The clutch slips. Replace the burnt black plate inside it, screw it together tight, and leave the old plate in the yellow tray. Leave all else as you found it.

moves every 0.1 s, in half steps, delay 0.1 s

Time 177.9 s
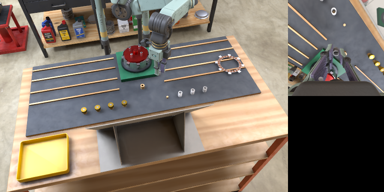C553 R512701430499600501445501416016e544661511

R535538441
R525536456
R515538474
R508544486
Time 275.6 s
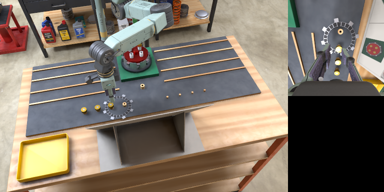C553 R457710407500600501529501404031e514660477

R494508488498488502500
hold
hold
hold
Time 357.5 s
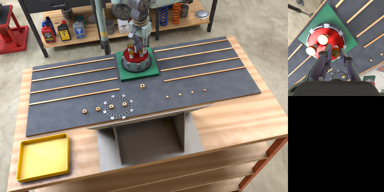C553 R490697467500600500573500432023e550662530

R500500500500626500500e498492504
R500500500500626500500e498496500
R500500502500622500500e500500500
R500500502500622500500e500504498
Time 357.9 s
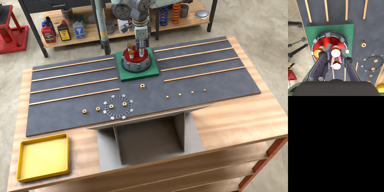C553 R490697467500600500494500400023e550661530

R500500502500626500500e500500500
R500500502500626500500e498494502
R500500502500626500500e500500500
R500500502500626500500e502506498
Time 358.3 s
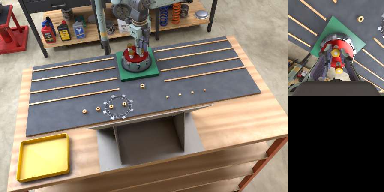C553 R490697467500600500425500434023e550661530

R500500502500624500500e502502502
R500500502500624500500e500498502
R500500500500616500510e504514494
R500500500500582500507
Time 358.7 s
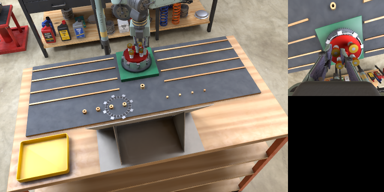C553 R490697467500600500404500526024e550662529

R500500500500532500500
R500500500500462500500
R500498500500408500500e487444536
R500498500500382500500
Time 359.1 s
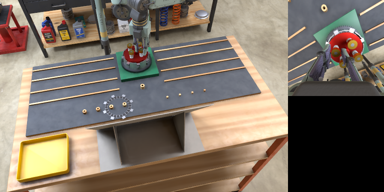C553 R490697467500600500401500511030e549659531

R500500500498376500500e483448534
R500502500498376500500e494480516
R500500500500376500500e498494504
R500500500500376502500e498496504
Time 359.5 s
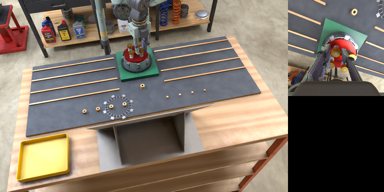C553 R490697467500600500429500430030e547652535

R500500500500374500500e500498504
R500500500500376500500e502504500
R500500500500374500500e502506496
R500500500500374500500e502504498
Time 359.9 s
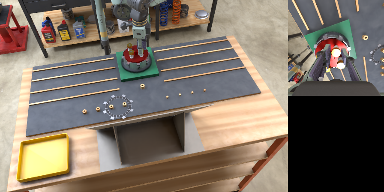C553 R490697467500600500511500401030e547652535

R500498500500378500500e498494504
R500500500500376500500e498494504
R500500500500376500500e502502500
R500500500500378500500e504508496
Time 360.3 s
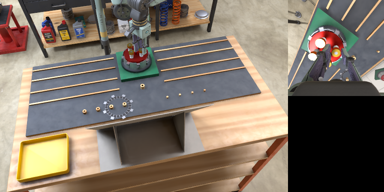C553 R490697467500600500584500446030e547652536

R500500500500378500500e502506496
R500500500500376500500e498494504
R500500500500376500500e498492506
R500500500500374500500e500498502
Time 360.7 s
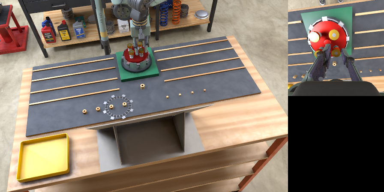C553 R490697467500600500595500532030e547651536

R500500500500378500500e502506496
R500500500500378500500e502508496
R500500500500376500500e498498502
R500500500500374500500e498494504
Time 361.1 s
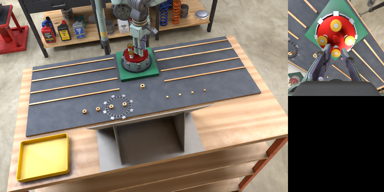C553 R490697467500600500536500593030e547652536

R500500500500382500482e500498500
R500500500500418500500e500500500
R500500500500460500500
R500500500500488500500
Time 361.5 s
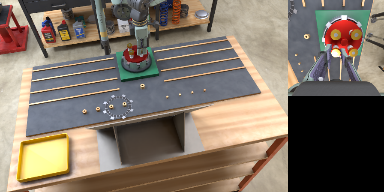C553 R490697467500600500477500597024e547651536

hold
hold
hold
hold
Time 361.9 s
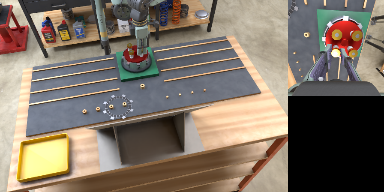C553 R490697467500600500475500597023e546651536

R500500500500550500500
R500500500500600500500
R500500500500622500500
R500500500500624500500e513542474
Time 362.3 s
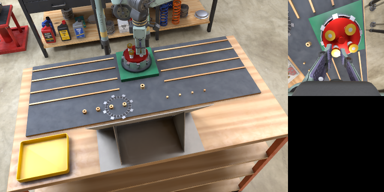C553 R490697467500600500519500598023e548656533

R500500500500626500500e502510492
R500500500500626500500e500498500
R500500500500622500500e500500500
R500500500500626500500e500506496
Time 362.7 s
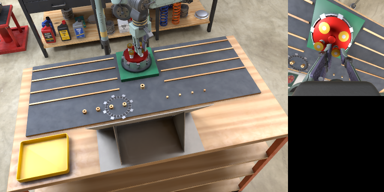C553 R490697467500600500593500537023e550661530

R500500500500626500500e500502498
R500500500500624500500e498494502
R500500500500622500500e500498500
R500500500500626500500e500502498
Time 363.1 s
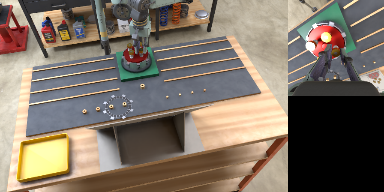C553 R490697467500600500587500451023e550661530

R500500500500626500500e500504496
R500500500500622500500e500500500
R500500500500626500500e498494502
R500500502500624500500e498490506
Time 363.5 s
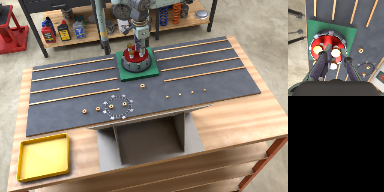C553 R490697467500600500515500401023e550661530

R500500502500624500500e500502500
R500500502500624500500e502506498
R500500502500624500500e500500502
R500500502500622500500e500498502
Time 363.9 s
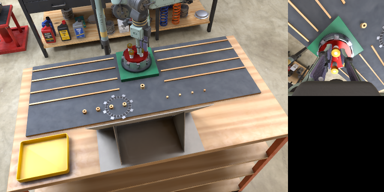C553 R490697467500600500442500419023e550661530

R500500502500626500500e500498504
R500500502500624500500e502506498
R500500502500626500500e502504500
R500500502500618500510e504520488
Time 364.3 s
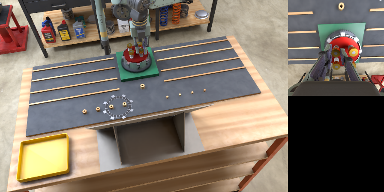C553 R490697467500600500400500507023e550661530

R500498500500578500507
hold
R500500500500468500500
R500500500500414500500e489452532
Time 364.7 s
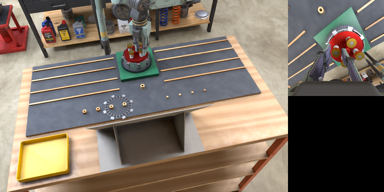C553 R490697467500600500405500532030e550664528

R500500500500388500500
R500500500500384500500
R500500500500384502500e490466524
R500500500500386502500e498492508
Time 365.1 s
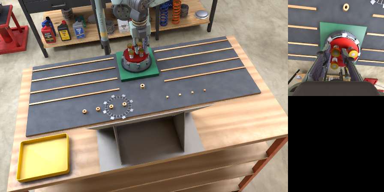C553 R490697467500600500412500452030e547652535

R500500500500386500500e502502500
R500500500500386500500e500500500
R500500500500386500500e500498502
R502500500500386500500e500502500
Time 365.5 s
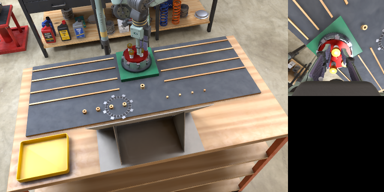C553 R490697467500600500465500406030e547652535

R500500500500386500500e502504498
R500500500500386500500e500498502
R500500500500386500500e498496502
R500500500500386500500e500502500
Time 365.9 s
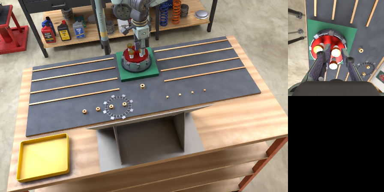C553 R490697467500600500554500416030e547652536

R500500500500384500500e500502498
R500500500500382500500e498496500
R500500500500384500500e498496502
R500500500500386500500e500500500
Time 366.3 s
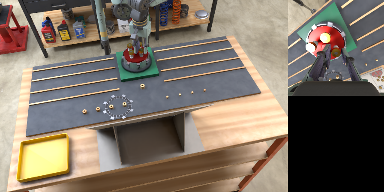C553 R490697467500600500597500474030e547652536

R500500500500386500500e500502498
R500500500500390500482e496494502
R500500500500424500500e496494502
R500498500500472500500e502506494
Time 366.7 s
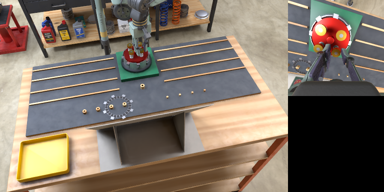C553 R490697467500600500585500553025e547651536

R500500500500534500500
R500500500500588500500
R500500500500614500500
R500500500500616500500e508532480
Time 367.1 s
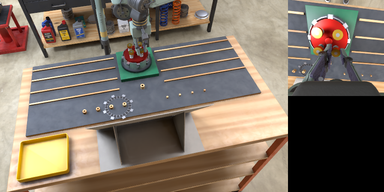C553 R490697467500600500600500508023e550660531

R500500500500616500500e502510494
R500500500500618500500e498498500
R500500500500618500500e498494504
R500500502500616500500e498492504
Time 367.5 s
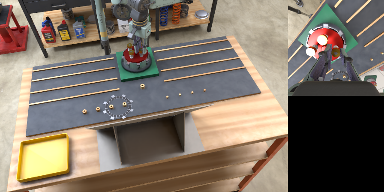C553 R490697467500600500573500432023e550661530

R500500502500618500500e500504496
R500500502500618500500e500504496
R500500502500618500500e498496502
R500500502500616500500e498492506
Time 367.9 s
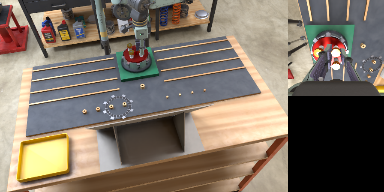C553 R490697467500600500508500400023e550661530

R500500502500618500500e500502498
R500500502500616500500e500504498
R500500500500618500500e500500500
R500500500500616500500e498494504
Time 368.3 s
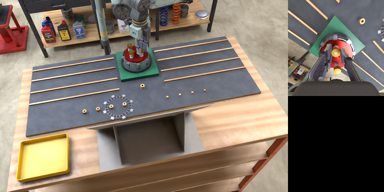C553 R490697467500600500431500428023e550661530

R500500500500616500500e502504498
R500500500500616500500e502506498
R500500500500616500500e504516490
R500500500500608500500e504510496
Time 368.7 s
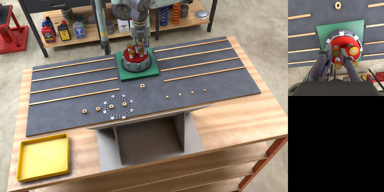C553 R490697467500600500401500513023e550662529

R500500500500572500500
Re500498502
hold
hold
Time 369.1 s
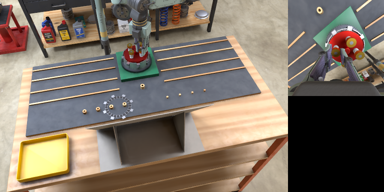C553 R490697467500600500410500543023e550662529

R500498500500500500510
R500498500500500500507
hold
hold
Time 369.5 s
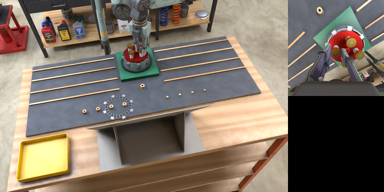C553 R490697467500600500410500543031e550662529

R500502500500492500500
R500502500500450500500
R500500500500406500500e485446534
R500498500500382500500
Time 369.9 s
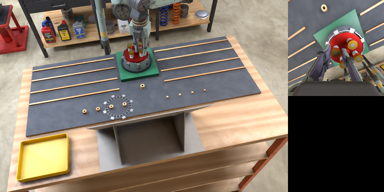C553 R490697467500600500401500511030e549657532

R500498500500376500500e485458528
R500500500500374500500e496486512
R500500500498376500500e502502502
R500500500500378500500e504504500
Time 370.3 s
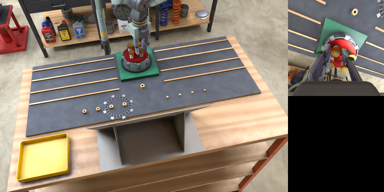C553 R490697467500600500429500430030e547652536

R500500500500376500500e502502500
R500500500500376500500e500498502
R500500500500376500500e500498504
R500500500500376500500e502502500
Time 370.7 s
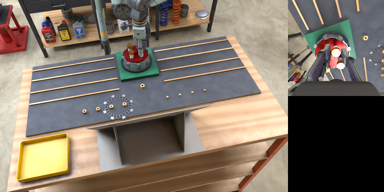C553 R490697467500600500511500401030e547651536

R500500500500378500500e502506498
R500500500500378500500e502506498
R500500500500376500500e498496504
R500500500500376500500e498492504
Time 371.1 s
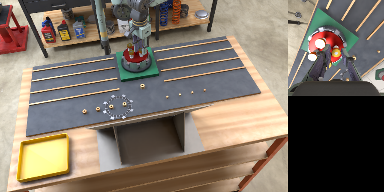C553 R490697467500600500584500446030e547652536

R500500500500378500500e500500500
R500500500500378500500e504508496
R500500500500376500500e502508496
R500500500500374500500e498494502
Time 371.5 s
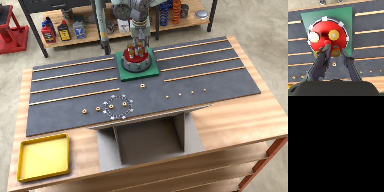C553 R490697467500600500595500532030e547652536

R500500500500378500500e496492504
R500500500500376500500e500500500
R500500500500376500500e502506496
R500500500500374500500e502506494
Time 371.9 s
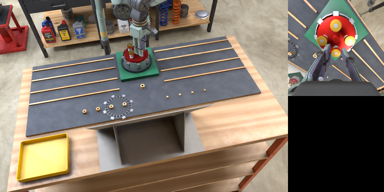C553 R490697467500600500546500589030e547652536

R500500500500382500482e496490504
R500500500500422500500
R500500500500462500500
R500500500500486500500
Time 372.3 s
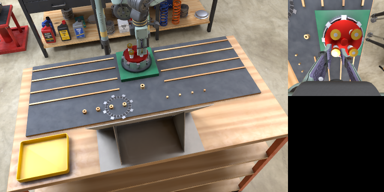C553 R490697467500600500477500597023e546649537

R500500500500502500500
R500500500500528500500
R500500500500556500500
R500500500500584500500e519554468
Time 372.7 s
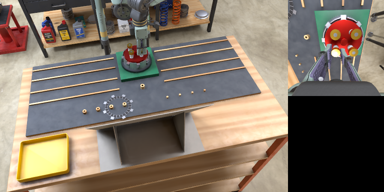C553 R490697467500600500494500600023e547652536

R500500500500602500500
R500500500500608500500e513546470
R500500500500612500500e506522486
R500500500500614500500e502506496
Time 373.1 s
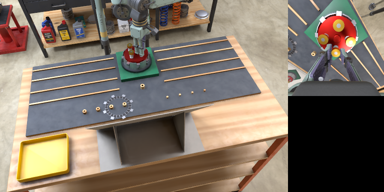C553 R490697467500600500556500583023e550660531

R500500500500616500500e498494502
R500500500500614500500e500502498
R500500500500612500500e502508496
R500500500500614500500e500500500
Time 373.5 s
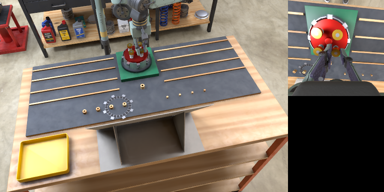C553 R490697467500600500600500508022e550661530

R500500500500616500500e498494504
R500500500500614500500e498498500
R500500500500606500500e498498500
R500500502500572500500
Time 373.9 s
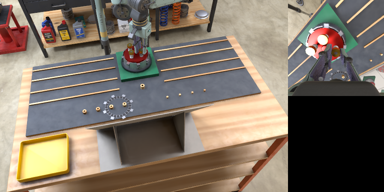C553 R490697467500600500581500442023e550661531

R500500502
hold
hold
R498500500500536500500e500502496
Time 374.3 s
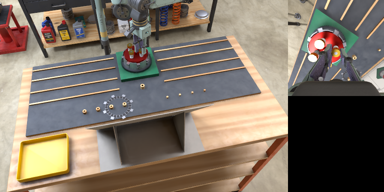C553 R490697467500600500568500426022e550661531

R498500500500570500500e500500498
R500500500500596500500e498494502
R500500502500610500500e500504498
R500500502500616500500e502510494
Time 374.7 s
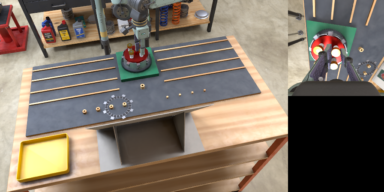C553 R490697467500600500524500403023e550661531

R500500500500616500500e500504496
R500500502500616498500e498494502
R500500500500618500500e498498500
R500500502500618500500e498500498
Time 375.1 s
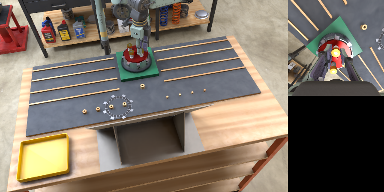C553 R490697467500600500438500422023e550661530

R500498500500618500500e500498500
R500498502500618500500e498494502
R500498502500616500500e502510494
R500500500500616500500e502514490
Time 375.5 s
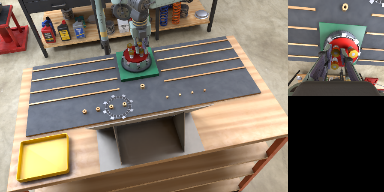C553 R490697467500600500402500482023e550660531

R500500500500610500500e502516488
R500500500500570500500
R500500500500528500500
hold
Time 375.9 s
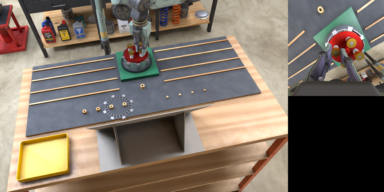C553 R490697467500600500409500542023e551664529

hold
R500500500500502500510
R500500500500502500508
hold
hold
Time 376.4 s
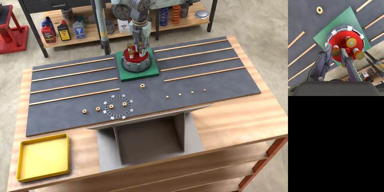C553 R490697467500600500410500543031e551664528

R500490500
R500472500
R496460504500492500500
R488460508500480500500
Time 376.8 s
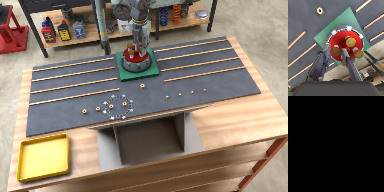C553 R490694467500600500410500543031e550661528

R486470508500454500500e484448520
R490484506500424500500e479436536
R494494506500402500500e479438542
R496498504500398500500e488466524
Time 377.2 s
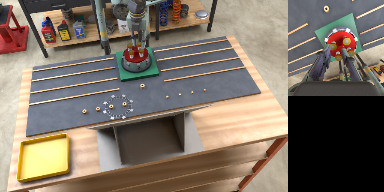C553 R488688469500600500401500512031e547653532

R496498504500396500500e496490506
R494500504500394500500e502506496
R494500504500396500500e500504496
R494500504500394500500e498496502
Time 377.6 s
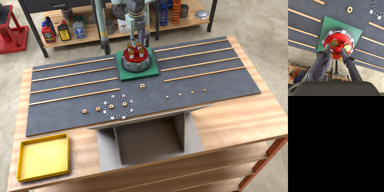C553 R486688470500600500424500435031e545649535

R492498506500392500500e500498500
R490498508500392500500e502502496
R490500506500394500500e502504496
R490500506500394500500e500498502
